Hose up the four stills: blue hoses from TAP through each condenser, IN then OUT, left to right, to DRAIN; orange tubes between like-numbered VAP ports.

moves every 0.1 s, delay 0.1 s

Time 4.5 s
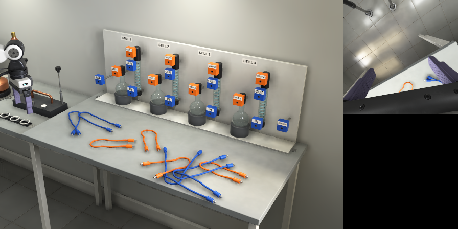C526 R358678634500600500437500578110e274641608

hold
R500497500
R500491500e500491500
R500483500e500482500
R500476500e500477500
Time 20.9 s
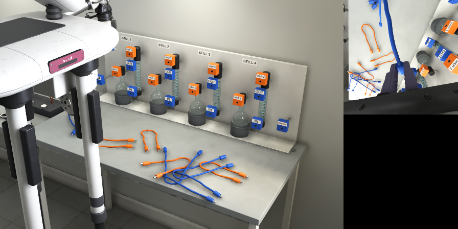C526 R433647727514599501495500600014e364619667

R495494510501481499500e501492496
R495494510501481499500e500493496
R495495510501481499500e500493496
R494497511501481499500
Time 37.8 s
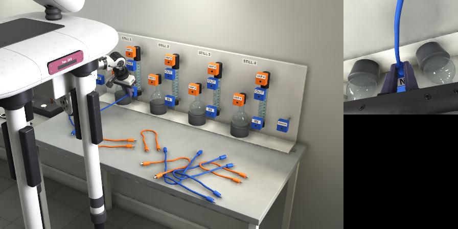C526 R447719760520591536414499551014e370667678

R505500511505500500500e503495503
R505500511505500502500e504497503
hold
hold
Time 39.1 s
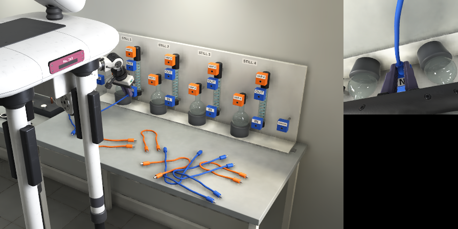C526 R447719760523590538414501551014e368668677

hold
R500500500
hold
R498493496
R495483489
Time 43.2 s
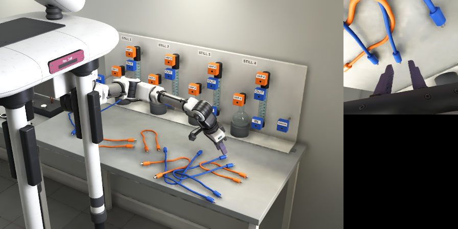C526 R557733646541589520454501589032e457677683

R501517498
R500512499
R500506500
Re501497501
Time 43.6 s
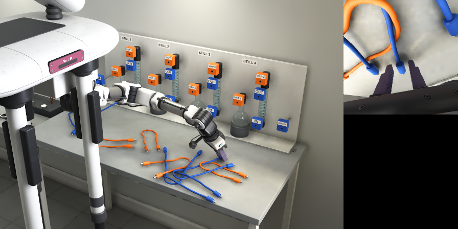C526 R557740645541589521454501589032e457682681

R500500500
R500500500500500500468
hold
hold
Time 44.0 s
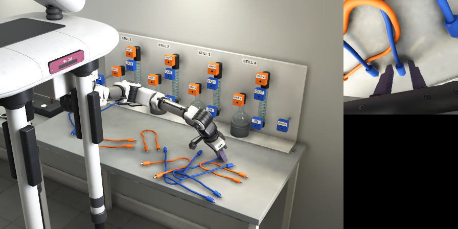C526 R557741646541589521454501589032e457681682

hold
hold
hold
hold
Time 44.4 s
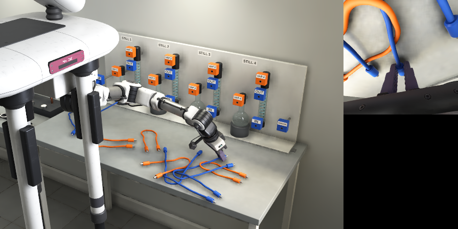C526 R557741646541589521453501589014e457681682

hold
R500500500500500500518
hold
hold
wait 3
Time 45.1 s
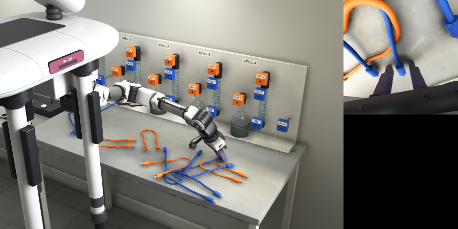C526 R557741646541589521453501589032e457681682

R497494498
R492483494500501500500
R489476487501506500500
R488476477500512500500e497487505
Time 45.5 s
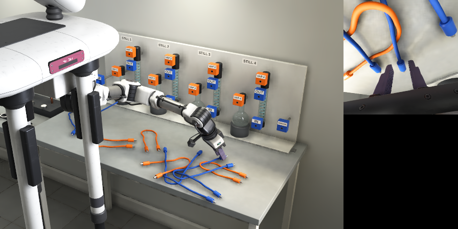C526 R555736644542589520455501589032e457680682

R490480471500516501500e500486504
R493486470500518501500e502490502
R495490469500519500500e502494501
R496492470500520500500e503494500
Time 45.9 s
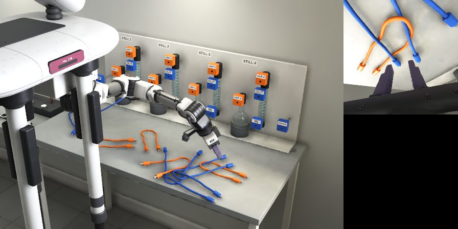C526 R551728631545589510478500598032e456675684

R496492470500520501500e505492500
R495491470499519501500e506493499
R495491470499519500500e506494498
R495492470500519500500e508494497
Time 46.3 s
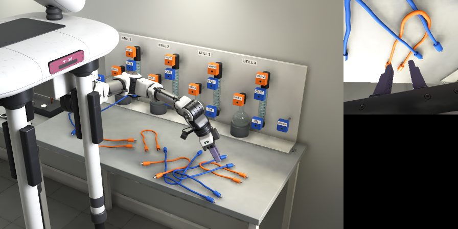C526 R549724618546589496507501600032e458672684

R496491470500519500500e510494496
R496491470500519501500e511493496
R495491471500519501500e511494495
R495492470500519500500e511494495
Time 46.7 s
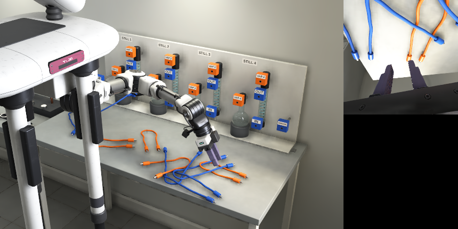C526 R548721605542589484536500593032e462669682

R495493470499519500500
R496494470500519501500
R496502472500518501500
R496515473500517500500
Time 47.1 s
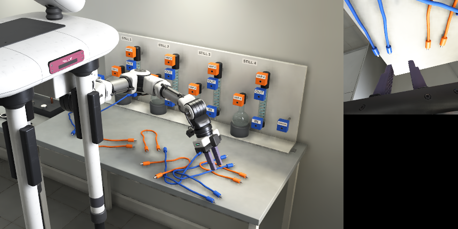C526 R546718592535589472561500580032e468667679

R496525479500513500500
R498528489500507500500e503513495
R499522497e499511498
R500511500e499504500
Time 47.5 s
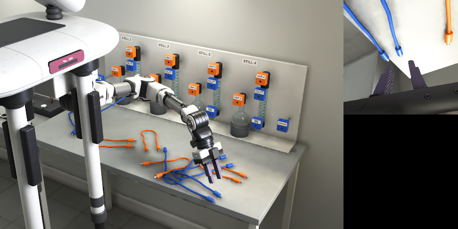C526 R545728585531589467572500569032e472672675

hold
R500500501500500500500
hold
hold
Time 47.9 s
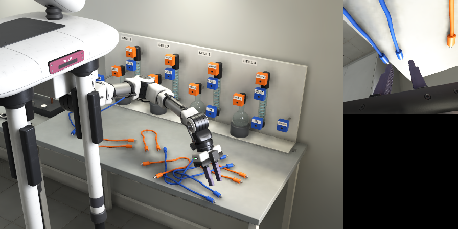C526 R545730585531589467572500569032e472673675

R501508498498499498500
R502517497496497496500
R502522497495497496500
R502522497496498497500
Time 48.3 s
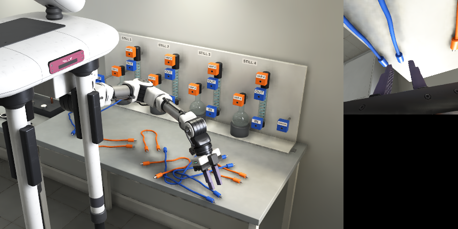C526 R545734584535587465571501571032e470677676

R501518499
R500513500500499499500
hold
R500502500
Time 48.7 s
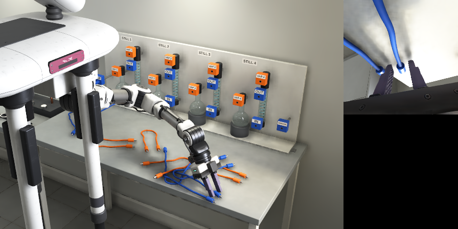C526 R545741583537585463569501572032e467683675

hold
R500500500500500500468
hold
hold
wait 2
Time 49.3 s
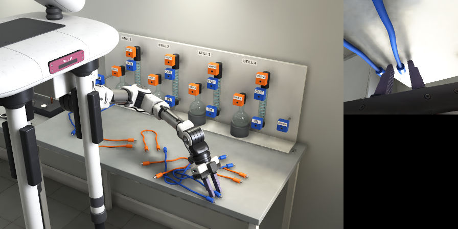C526 R546742584538585463569500572022e467684675

hold
hold
hold
hold
hold
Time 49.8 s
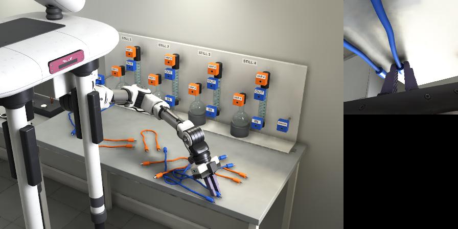C526 R546742584538585463569500572014e467684675

R507491506500500501500
R514481514501500502500e507481502
R519473520503500503500e509474503
R522469522503500503500e509474502
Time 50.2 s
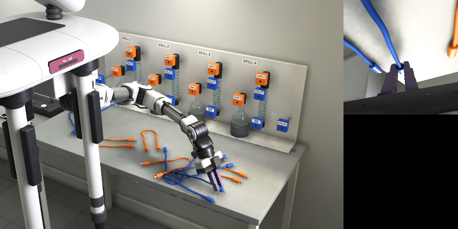C526 R549736588536586464569501572014e468680676

R522465523503500503500e508474502
R521463523503500502500e507475501
R519463523502500502500e505477501
R518462523502500502500e504476501
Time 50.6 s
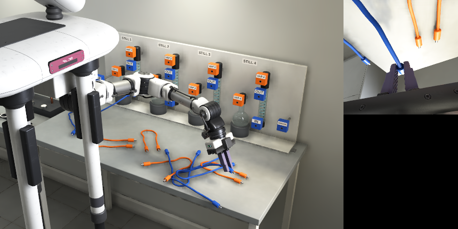C526 R558721598532589468569501572014e472669676

R516461522502500502500e506475499
R515460521502500502500
R513459521502500502500
R511458520
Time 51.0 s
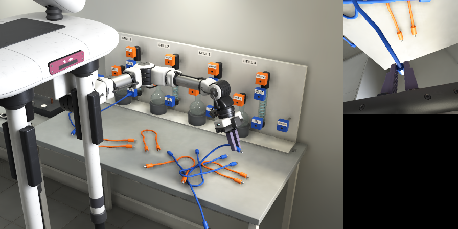C526 R565703607530591470569501572014e474659676

R509458520501500501500e501475499
R507458520501499501500
R504457520502498501500
R502457520502496501500
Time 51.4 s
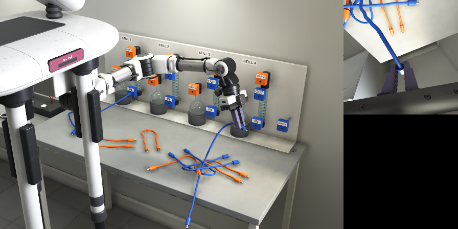C526 R569685616529591472568501573014e475649676

R500456520501495501500e496475499
R498456519501494501500e494473499
R495456519501493501500e494475499
R492456519501492501500e492475500
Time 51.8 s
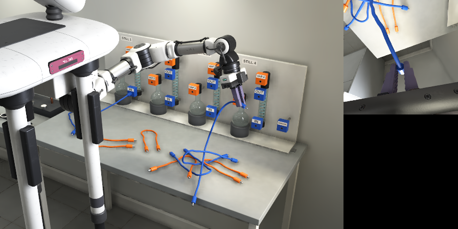C526 R568666624530592476562500578014e473639675

R490458519501491502500e491474499
R488458519501490502500e489474499
R487457518501489501500e488475499
R487457518501489501500e487475498
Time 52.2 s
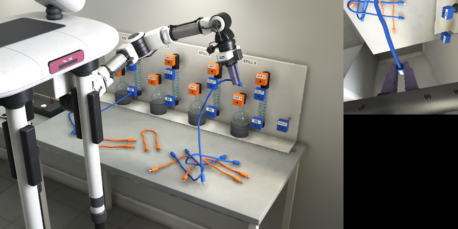C526 R563647632531593481551501586014e469628675

R487458519501489501500e489475496
R487460518501489502500e490476494
R488464516501490501500e491479494
R491472512500493501500e493483495
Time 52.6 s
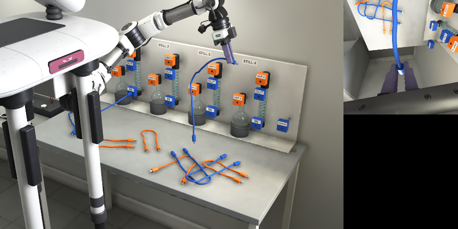C526 R557629640532594487536501593014e464617674

R495484506500496501500e497490496
hold
hold
hold
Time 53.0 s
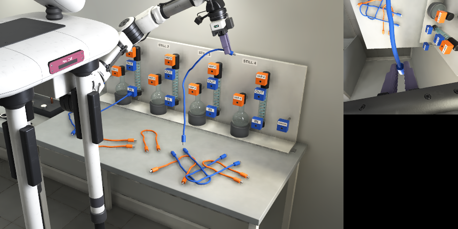C526 R555623642532594489531501595014e462612672

hold
hold
hold
hold
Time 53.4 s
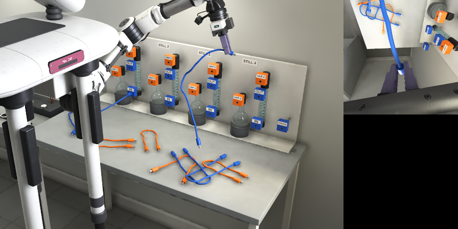C526 R555623642532594489531501595014e462612672

hold
hold
hold
hold
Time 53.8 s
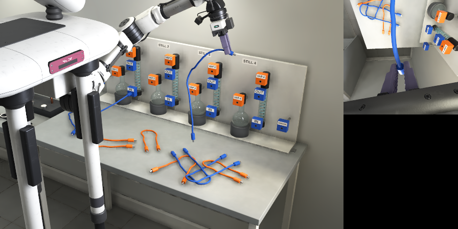C526 R555623642532594489531501595014e462612672

hold
hold
hold
hold
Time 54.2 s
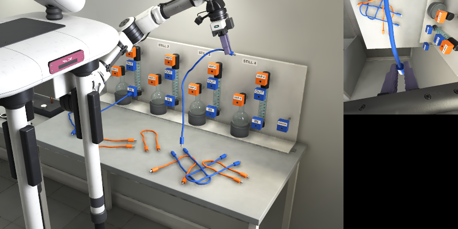C526 R555623642532594489531501595014e462612672

hold
hold
hold
hold
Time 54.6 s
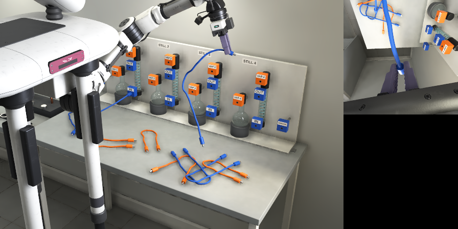C526 R555623642532594489531501595014e462612672

hold
hold
hold
hold
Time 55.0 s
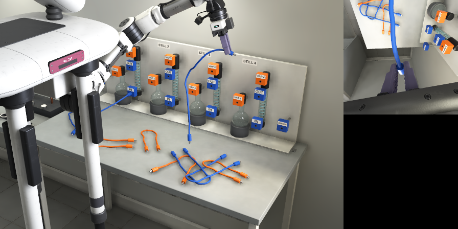C526 R555623642532594489531501595014e462612672

hold
hold
hold
hold
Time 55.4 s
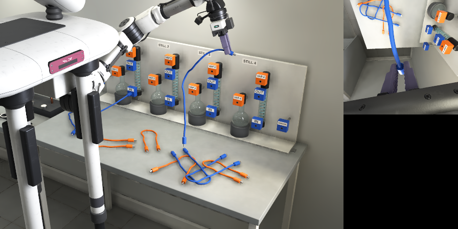C526 R555623642532594489531501595014e462612672

hold
hold
hold
hold
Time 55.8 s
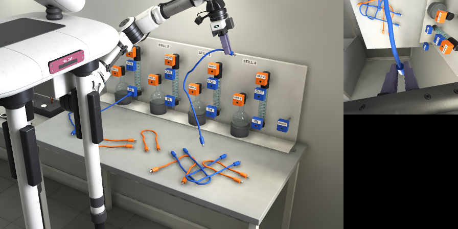C526 R555623642532594489531501595014e462612672

hold
hold
hold
hold
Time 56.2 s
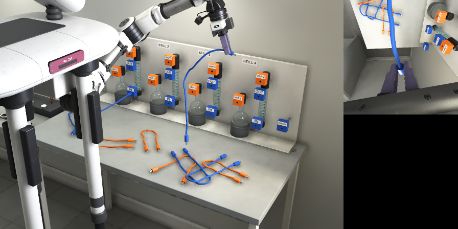C526 R555623642532594489531501595014e462612672

hold
hold
hold
hold
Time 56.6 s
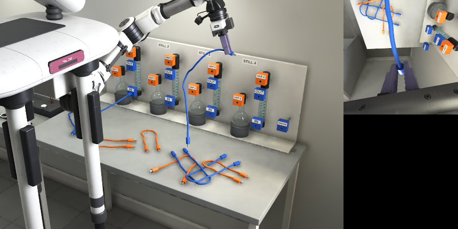C526 R555623642532594489531501595014e462612672

hold
hold
R489502510500495500500
R477505521500490501500
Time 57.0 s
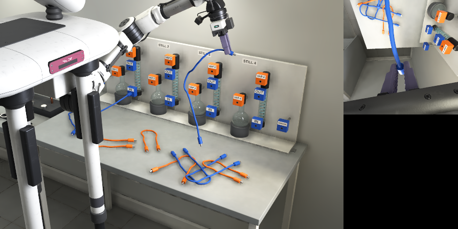C526 R555623643532594489530501595014e462612672

R466507530500486502500e464501519
R461509534500483502500e458500519
R459509535500482502500e455501517
R459510535500482502500e456502513
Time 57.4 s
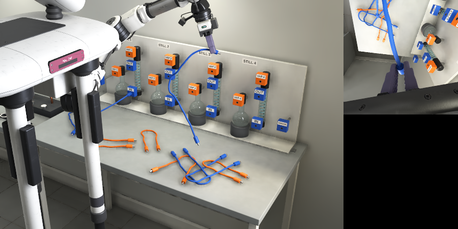C526 R540627656533595497508501600014e447613680

R459509535500481502500e457503511
R459509535500481502500e458503508
R460509536500482502500e458503506
R460509536500482502500e459504504
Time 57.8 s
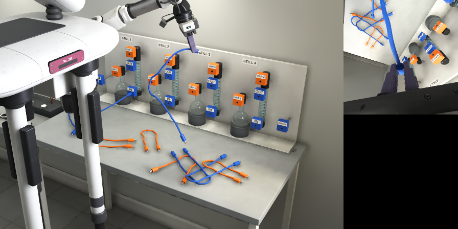C526 R522631671530595505480501598014e428614685

R459509535500482502500e460505502
R459510535499482502500e461505499
R459509536499482502500e463505498
R459509536499481502500e465504496
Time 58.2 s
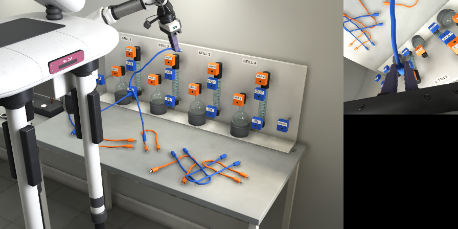C526 R504635686526596512454501589014e410617686

R459509535499481502500e466505495
R459510535499482502500e468506494
R460509535500482502500e470505493
R460510536500482501500e471506492
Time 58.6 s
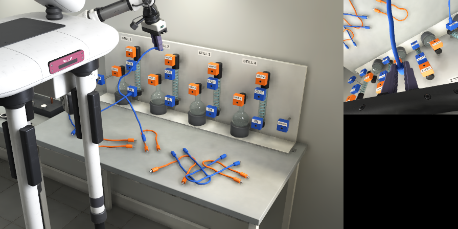C526 R486639702519597517431501573014e395619684

R461513535500484500500e471509492
R462517534502486499500e470513492
R464522532505490497500e467518491
R467528530507494496500e465525490
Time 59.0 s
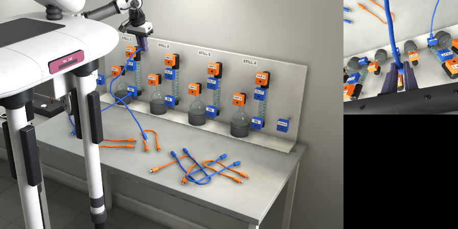C526 R469646717516596523416501555014e382623680

R470532529509497495500e464530488
R472534528510499494500e464535486
R473536526511500493500e466538484
R473536526511500493500e467540481
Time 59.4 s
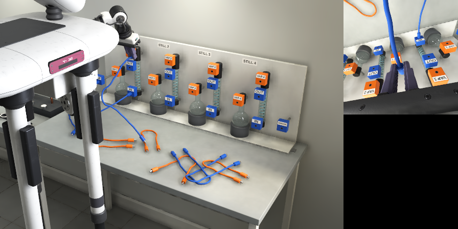C526 R456660729523590537414500551014e367636675

R474535526511500493500e472538480
R478534527510500494500
R486531529507500496500
R494528529504500498500
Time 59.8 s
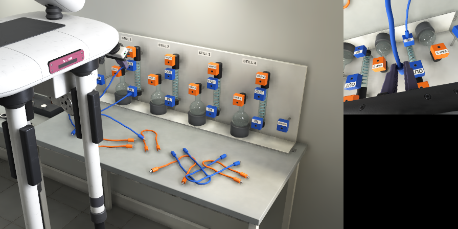C526 R445675741531581550414501551014e355653667

R500522526
R502516521
R502508511
R501502503
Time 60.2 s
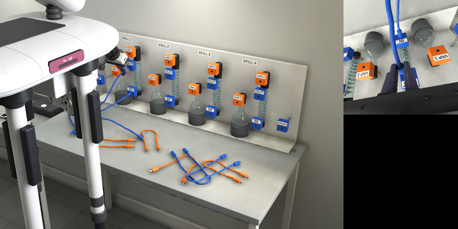C526 R445684752531579552414500552014e357661669

R500499500
hold
hold
hold
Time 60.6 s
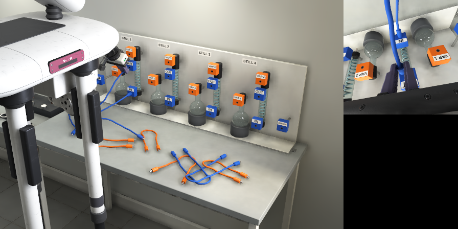C526 R445684752531579552414500551014e357661669

hold
R500500501
R500500505499500500500
R500500509
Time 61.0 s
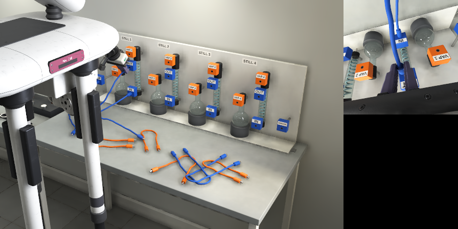C526 R445684752531579552414500551014e357661669

R500499510499500500500e505495505
R501499509
R502500506
R502501504
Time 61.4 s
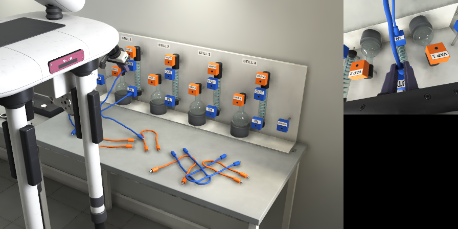C526 R445684756532580551414501552014e359660671

R503500504
R503500505
R504500506
R505500508
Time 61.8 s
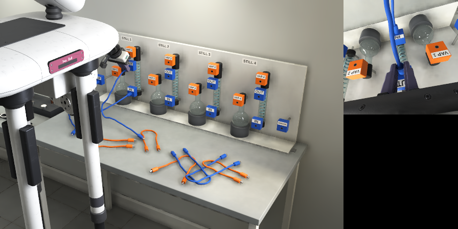C526 R446684758531580551414501551014e361660672

hold
hold
hold
R504500507
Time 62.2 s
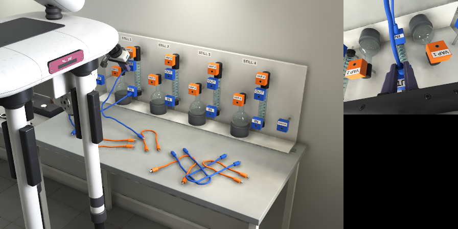C526 R446684758531581550414501551014e362659673

R505500509502500500500
R508500513504500503500
R509500516505500504500
R509500516502500496500
